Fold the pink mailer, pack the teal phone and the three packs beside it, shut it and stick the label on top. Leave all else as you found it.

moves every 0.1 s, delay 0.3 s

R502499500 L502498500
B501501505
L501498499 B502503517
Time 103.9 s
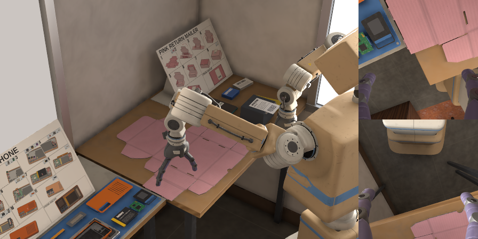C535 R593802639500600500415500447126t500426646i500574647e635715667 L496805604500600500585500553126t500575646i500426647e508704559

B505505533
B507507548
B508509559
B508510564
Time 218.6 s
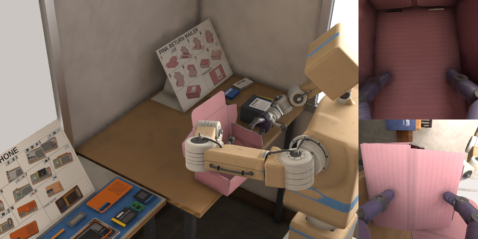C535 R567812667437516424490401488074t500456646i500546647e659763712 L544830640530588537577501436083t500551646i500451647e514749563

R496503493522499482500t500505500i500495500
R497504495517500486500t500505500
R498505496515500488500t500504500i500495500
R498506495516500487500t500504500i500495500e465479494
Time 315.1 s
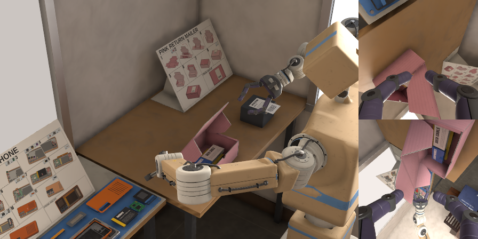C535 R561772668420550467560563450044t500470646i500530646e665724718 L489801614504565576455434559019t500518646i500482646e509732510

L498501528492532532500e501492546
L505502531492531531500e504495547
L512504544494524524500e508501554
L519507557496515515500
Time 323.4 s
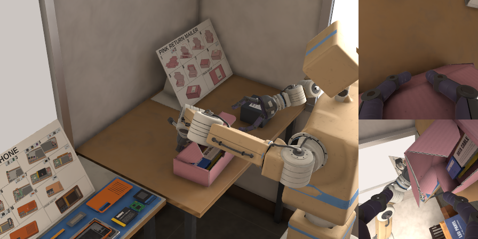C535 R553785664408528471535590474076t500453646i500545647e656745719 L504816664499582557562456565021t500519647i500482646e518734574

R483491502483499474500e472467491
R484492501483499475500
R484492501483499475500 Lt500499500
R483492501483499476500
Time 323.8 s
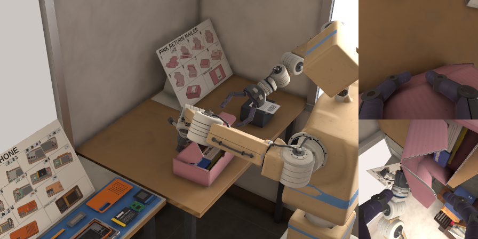C535 R546782666424550459565561455076t500453646i500546647e648727718 L504816664499582557562456565020t500519646i500482646e518734574

R482492501483499476500
R483493501483499476500
R483492501483499476500
R485493501484499479500
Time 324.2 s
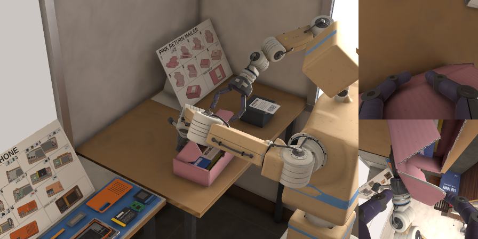C535 R540780666443561445580525446076t500453646i500546647e635720713 L504816664499582557562456565020t500519646i500482646e518734574

R488494500488500484500
R492496499492500489500i500496499
R496498499496500494500
Ri500495499 Lt500501500
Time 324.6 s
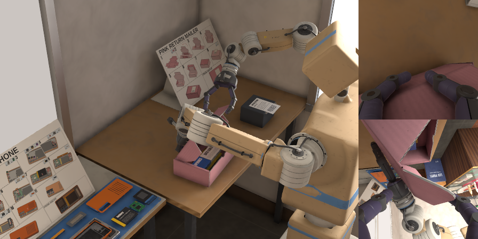C535 R532777667469560426582478447079t500453646i500549647e617722704 L504816664500583556562456565019t500518646i500482646e519734574

Ri500495500
R502499499
hold
R501498499i500496501
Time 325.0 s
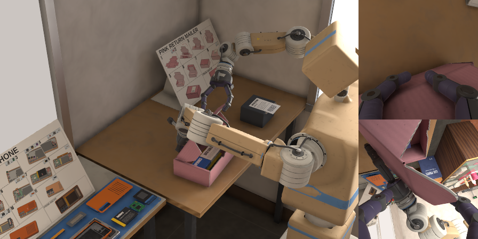C535 R531776667473558423580468448077t500453646i500547646e610724698 L504816664500583556562456565019t500518646i500482646e519734574

R503492498i500496501
R504486497 Lt500501501
R505484496
R505486496
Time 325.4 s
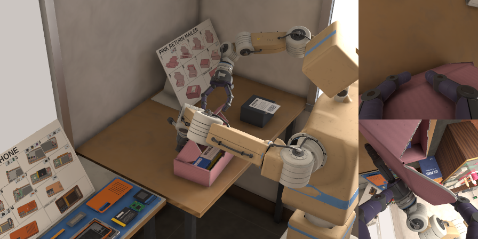C535 R531776667473558423580469448076t500453646i500546646e610724699 L504816664500583556562456565020t500518646i500482646e519734574

R504491497i500501500
Ri500503500
Lt500501500
hold
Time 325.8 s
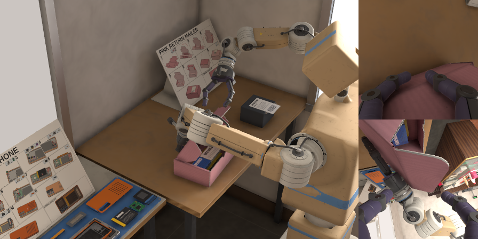C535 R532771666473559424579469448073t500453646i500543647e612720700 L504816664500583556562456565020t500519646i500482646e519734574

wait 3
R503499498
hold
R502498499
hold
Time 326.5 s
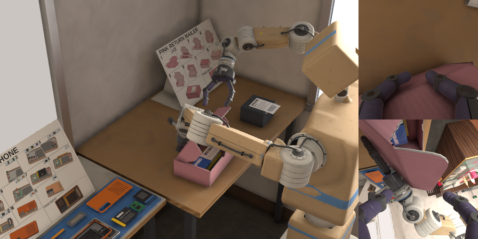C535 R532770666473558423580469448076t500453646i500546647e612720700 L504816664499583556562456565020t500519646i500482646e518734574

hold
R496507498496503495500 L501499499501498500500t500500499
R491515499491507489500 L501499500501497501500
R488519499489510487500 L501500500500497501500
R489520498490510487500
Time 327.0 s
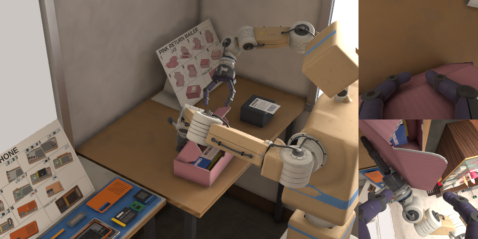C535 R532770666473558423580469448076t500453646i500546647e613720700 L504816664499583556562456565020t500519646i500482646e518734574

R492520492492508489500 L502499500500498500500
R497521486495506493500 L501499499501497500500
R508520484501504501500 L501499499
R518518485508502508500
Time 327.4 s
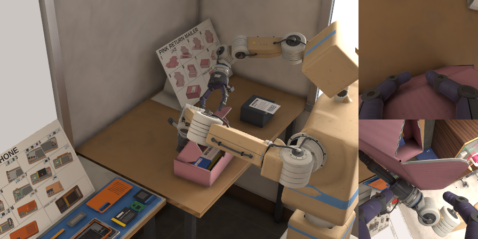C535 R527778666473552419565448445076t500453646i500546647e605730694 L504817664497583556560456567020t500519645i500482646e519734574

R522516488512500512500 L502498499500500501500
R520517490513499514500
R514517492513500514500
R508516495512500513500e515502510
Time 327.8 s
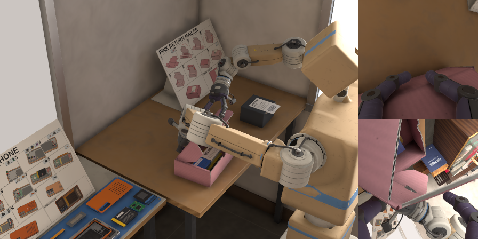C535 R529787661469552421561448441076t500453646i500546647e610735700 L504817664496582557558456568020t500519645i500482646e519734574

R501516499512500512500
R494517503511500511500
R489517506507500507500i500496499
R488517506505500504500
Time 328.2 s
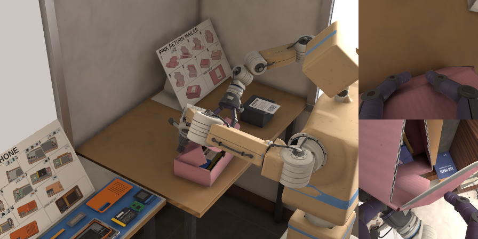C535 R535795658457559431570473434078t500453646i500548647e621737709 L505817664496582556558456568020t500519645i500482646e519734575

R494514502506500504500i500492500 Li500501500
R501511498509501506500i500489500 Lt500497499i500506498
R505510497511501507500i500488501
R506509496511501506500i500487501
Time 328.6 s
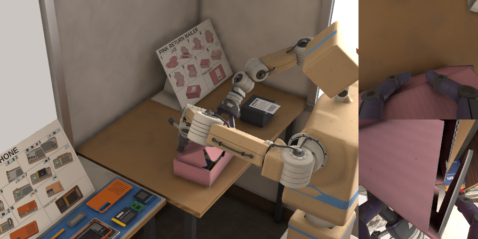C535 R531803660451561438572489432083t500453646i500553646e620739708 L504817664496582556558456568020t500519645i500482646e519734575

R506508495511501504500i500486501 Lt500497499i500504499
R507507495511501502500i500486501
R509503494507501496500i500487501 Lt500497500
R510499494503501490500t500504500
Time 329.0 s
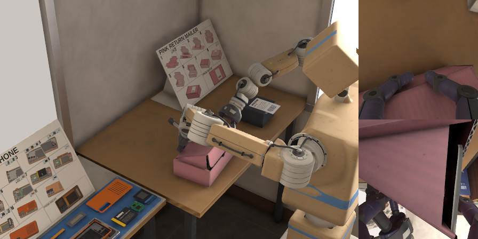C535 R532808659445565447573506431082t500452646i500551646e622740709 L504817664496582556559456568014t500517645i500486645e519734575

R508498495499501487500t500507501i500490500 Lt500499500i500500501
R506499496497501486500t500510501 Li500498501
R505500497496500487500t500512501i500494500 Lt500504501i500493502
R504500497496500488500t500514501
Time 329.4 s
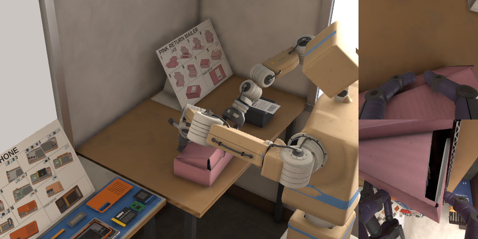C535 R535809657447572455572510432081t500447645i500544647e620737708 L504817664496582556559456568010t500515645i500489644e519734575

R504501497496500491500t500515500i500497499
Rt500516500i500497499
Rt500517500i500498500
Rt500516500i500498500
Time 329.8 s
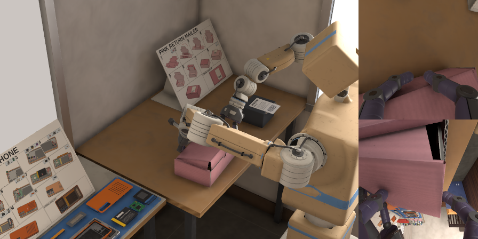C535 R536808657459578452573496431079t500446646i500542647e616733705 L504817664496582556558456568016t500517645i500484646e519734575

Ri500499500 L500496498
L494486493
Ri500503500 L489476488500498498500
Rt500503500i500504500 L493476485499489492500
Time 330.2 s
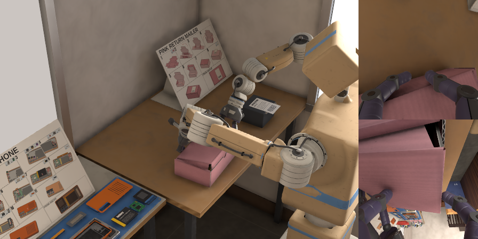C535 R536808657461578452573494431071t500455646i500543647e615733704 L504817664496582556558456568019t500518646i500482646e519734575

Rt500502500 L501483483497480485500
Rt500500499 L506489484497474481500
Rt500499500 L507492485497472480500
Rt500498500 L508494486496473480500
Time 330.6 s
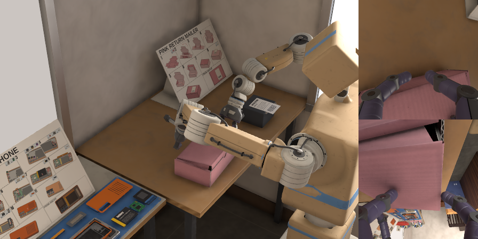C535 R536809657461578451572493431066t500461646i500543647e615733704 L501809660496583556551454573020t500518646i500482646e516729570

Rt500497500 L509494486496472480500
Rt500496500 L509495486497472480500
Rt500495500 L508495486497472480500
L508495486496473480500
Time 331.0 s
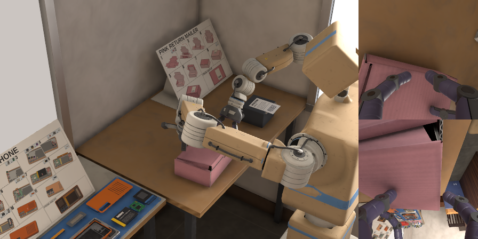C535 R536809656461578451572493431069t500459646i500545647e615733704 L504806654499586551504449586020t500518646i500482646e514728566

Rt500495501 L509495486496473480500
Rt500495501 L508494486497472480500
Rt500494501 L508494486497473481500
Rt500495500 L508495485496473480500
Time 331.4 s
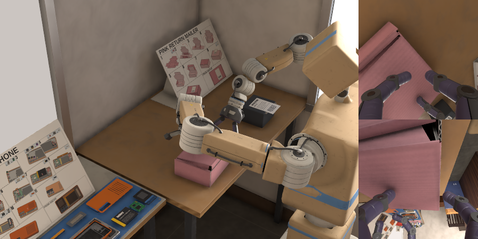C535 R536809656462578451572493432072t500457646i500545647e615734704 L507804648505588547454460579020t500518646i500482646e512730561

L511495486496473480500
L525497490497479484500
R503498500 L537500494499486490500e498507494
R509487503 L536508497499493495500
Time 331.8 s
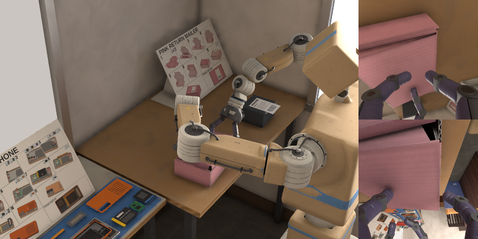C535 R536809656462578451573493432075t500453646i500545647e615733704 L510802642512588547416483552020t500518646i500482646e509733556

R515475508 L528516499
R521475520t500502500 L516520499
R525481528500500500500 L506518499
R522487525 L501517499
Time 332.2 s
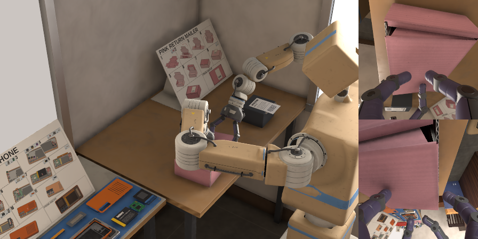C535 R538807657462578451572492431078t500451646i500545647e616732705 L523803639515587547405499531020t500518646i500482646e508737552

R516492518 L500515499i500499501
R508496508t500501500 L500508499
hold
Lt500502502
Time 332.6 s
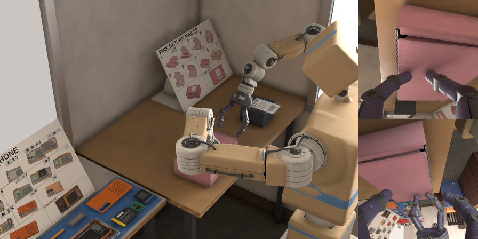C535 R547799667461578451572492431076t500453646i500545647e628727712 L527812639516587547405500532019t500518646i500482646e509743553

Lt500503502
hold
Lt500504502
hold
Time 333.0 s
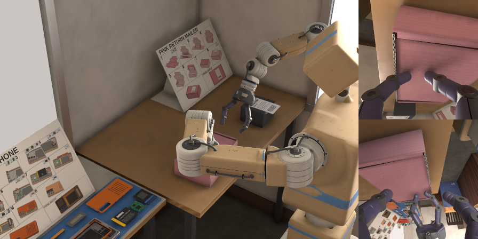C535 R549798669462578451572492431075t500453646i500545647e630727712 L527813639515586548405499532018t500517645i500482646e509743553

Lt500505502
R500499500
R499499501 Lt500505503
Lt500506503
hold
Lt500507503
hold
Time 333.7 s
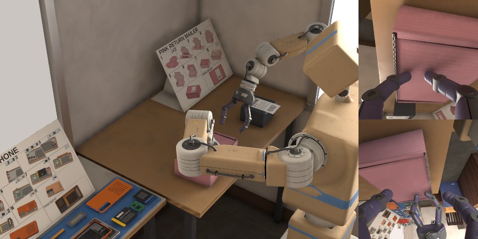C535 R549798670462578451572492431075t500453646i500545647e629727712 L527813639515586548405499531018t500517645i500482647e509743553

R508499504503500502500t500511500i500488500 L501500499
R520502514507500506500e524496509 L501492499t500508503
R533504526512499511500t500511500i500488500 L492482497502500499500
R545506534516498515500t500512500i500489500 L477473494506500498500t500500499
R551507537518498517500t500507499i500490498 L467471491508500497500t500496498
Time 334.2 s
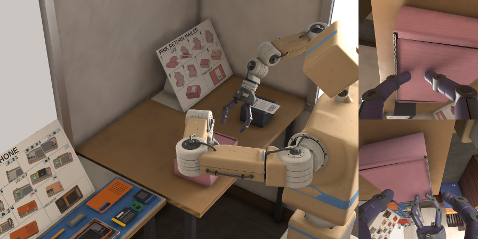C535 R551798672460579453572496431066t500458646i500541647e631726713 L527812639515587547405499532021t500519647i500482647e509743553

R554508540519498518500t500504500i500496500 L462473490509500496500t500495498
R552508540519499517500t500506499i500491498 L467478491508500497500
R552509541519499517500t500514496i500480494 L475484493506500498500
R552510541519498517500t500503499i500495499 L485490496504500499500
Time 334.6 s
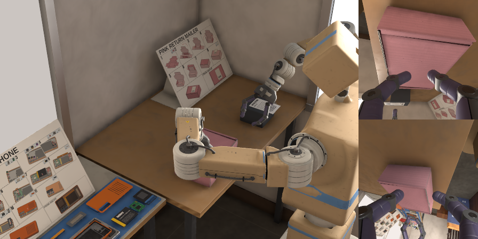C535 R570801688442577471571530436041t500471646i500528646e657728719 L516801637518582555405500531023t500521647i500482647e507740545

R551509540519498518500t500497501i500505502 L495495498
R550509540518499517500i500512504
R545508536517499515500
R536506529514499513500
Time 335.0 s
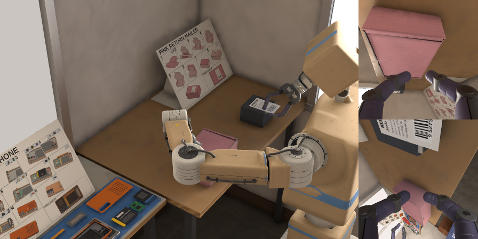C535 R592806706424564490560563451021t500479644i500516643e693738711 L506796635520577561405500531021t500519646i500482647e506739539

R527504521511499510500e507497494
R515502512506499505500e501496500
R506500504503500502500e498499502
hold
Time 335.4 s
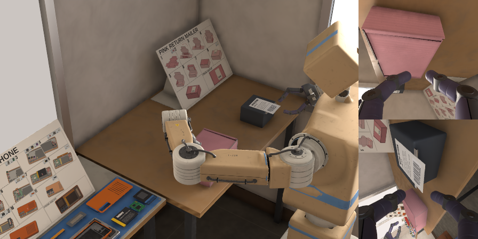C535 R608809720413549501546583467037t500473646i500526647e711740699 L506795635520577561405500531021t500519646i500482647e506738539

hold
hold
hold
hold
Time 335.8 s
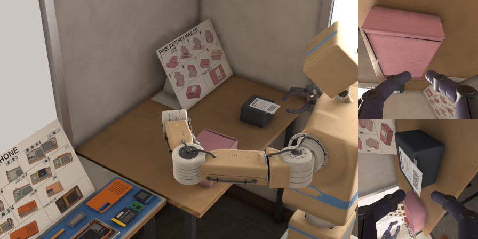C535 R612809724410544503542587472037t500473646i500527647e711739698 L506796635520577561405500531021t500519646i500482647e506739539

R500498498
hold
R500498498
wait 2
R490504500t500505500i500495500 Lt500505500i500495500
R480510501e476503522 Lt500510500i500489500
R477511501i500494500e472503523
R481509500500500500500t500505500i500494500
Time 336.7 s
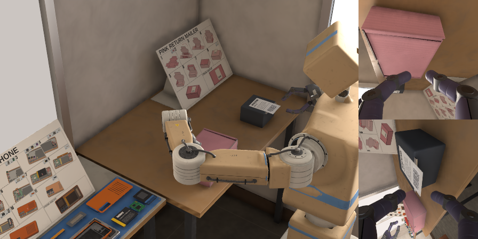C535 R612809724410544503542587472037t500473646i500527647e711739698 L506796635520577561405500531021t500519646i500482647e506739539

R489505500t500504500i500494500
R497500499500500500500t500504500i500494500
Rt500504500i500494500
Rt500504500i500494500
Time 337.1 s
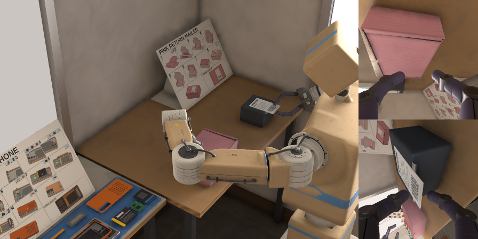C535 R602815725410544503542587472024t500479646i500520647e701740706 L506796635520577561405500531041t500529646i500471647e506738539

Rt500504500i500494500
Rt500505500i500494500
R500499498t500504500i500494499
Rt500505500i500494499
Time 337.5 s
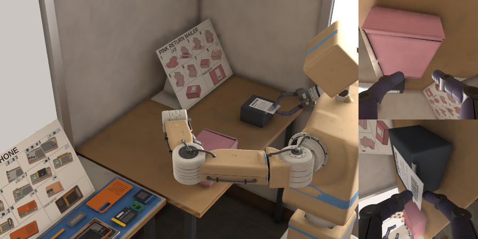C535 R602815725410544503542586472013t500484646i500513647e700741707 L506796635520577561405500531041t500529646i500471647e506738539

Rt500505500i500495500
R500497499t500505500
R498490501498500497500t500502499i500497499
R495482502495500493500t500506497i500490495
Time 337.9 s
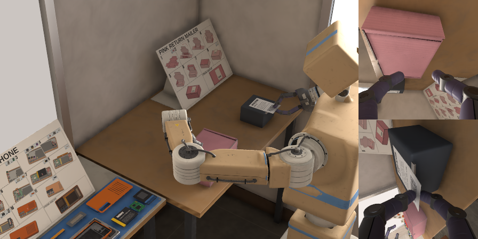C535 R602815725410544503542586472001t500489646i500507646e700741707 L506796635520577561405500531041t500529646i500471647e506738539

R493478503494500491500t500510494i500483491
R493478503495500491500t500511494i500482490
R493478504495500492500t500512494
R493478504496500494500
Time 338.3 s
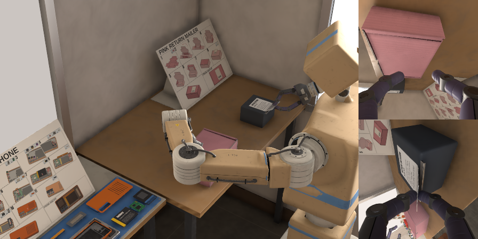C535 R601810725414550501547582468000t500491646i500505646e702740706 L506796635520577561405500531041t500529646i500471647e506738539

R493476504497500495500t500511495
R493472503
R493466499
R490464492501500501500
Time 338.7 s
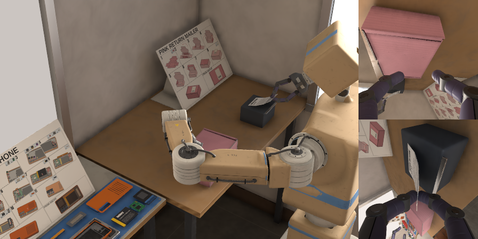C535 R598801727419559497556574463000t500493645i500504645e702738706 L506796635520577561405500531041t500529646i500471647e506738539

R478474477501499502500
R466488462
R460495455501499501500
R460497454501499501500
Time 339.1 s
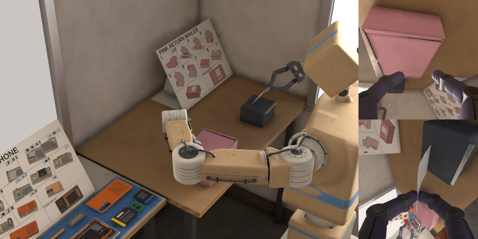C535 R594788726420559497556574463000t500493645i500504645e702737706 L506796635520577561405500531041t500529646i500471647e506738539

R461498453
R461498452500499501500
R461498452500498501500
R461498454
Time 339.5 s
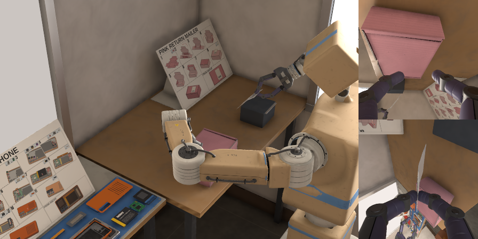C535 R576786707419559496556575464000t500493645i500504645e690736713 L506796635520577561405500531041t500529646i500471647e506738539

R460497453501499501500
R460497453
R461498453e428493491
R462498453500499501500
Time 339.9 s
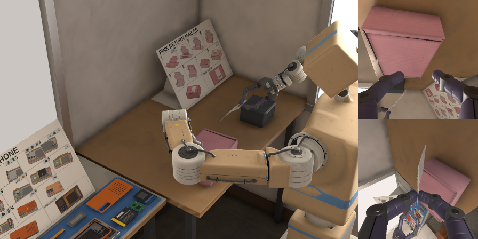C535 R558786687419558495556575465000t500493645i500504645e667737719 L506796635520577561405500531041t500529646i500471647e506738539

R464498456501498501500
R467500461
R476507476
R487512493
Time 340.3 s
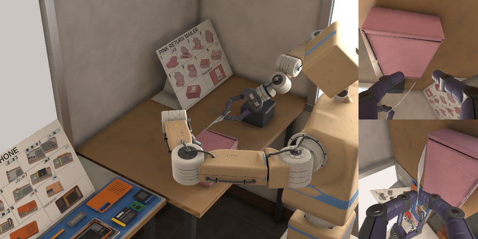C535 R541786666418557494555576466000t500493645i500504645e636735716 L506796635520577561405500531041t500529646i500471647e506738539

R496509500
hold
hold
R501499500
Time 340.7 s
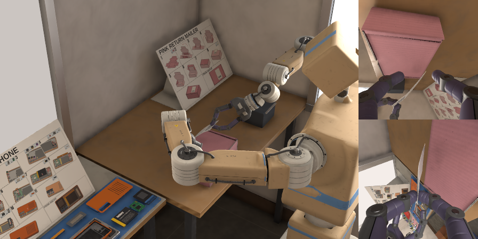C535 R531790658418557494556576467000t500493645i500504645e621738708 L506796635520577561405500531041t500529646i500471647e506738539

hold
hold
hold
R502498500 L502499500
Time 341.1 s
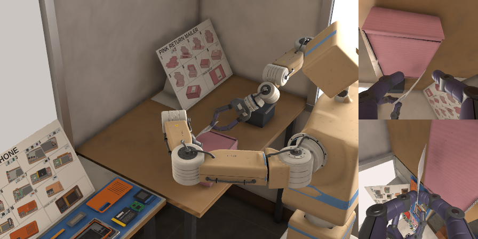C535 R531790658418557494556576467000t500493645i500504645e621739708 L506796635520577561405500531041t500529646i500471647e506738538

R503498501 L502499501
L502499501
hold
R501499499
hold
R501503499
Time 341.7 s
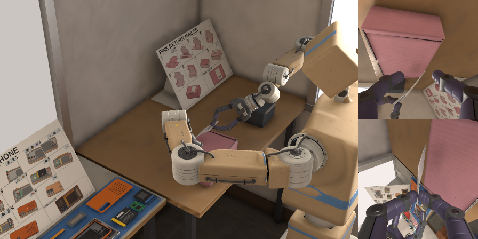C535 R531790659418557494556576467000t500493645i500504645e622739709 L506796635520577561405500531041t500529646i500471647e506739539

R501510497500501500500
R502514496
R504515496
R507515496 L505501506500502500500
R510515495e503511500 L512507516501504500500
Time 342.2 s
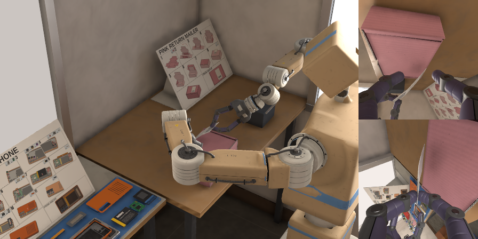C535 R531793658418557494556576467000t500493645i500504645e621741708 L506796635520577561405500531041t500529646i500471647e506739539

R511516495e503511499 L518512525502505500500
R510516495 L520514529502506499500
R508517495 L521516530502506499500
R506516496 L522517529501504500500
